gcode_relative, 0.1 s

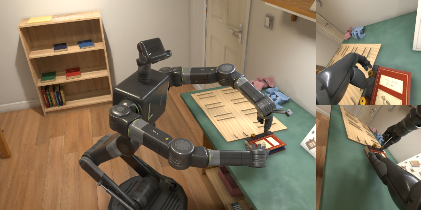R 613 14 -6, -1 23 -97, -10 97 23, 30, tips 55 104 74, 26 143 96, 4 154 102, -18 145 97, -40 123 85. L 621 223 62, 0 0 -100, 5 -100 0, 27, tips 15 -26 124, 24 -68 125, 6 -68 125, -10 -41 66, -21 -39 59. Base. Camera 758 -1066 955, -44 74 -51, 88 48 -6

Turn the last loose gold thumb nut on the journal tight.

T1 G91 G1 X0.0 Y0.0 Z0.0 A0.0 B0.0 C0.0 S14.3
T2 G91 G1 X0.0 Y0.0 Z0.0 A0.0 B0.0 C0.0 S22.6
T2 M100 (thumb) -0.1 -4.6 0.0
T2 M100 (index) 0.0 4.1 0.0
T2 M100 (middle) 0.0 4.4 0.1
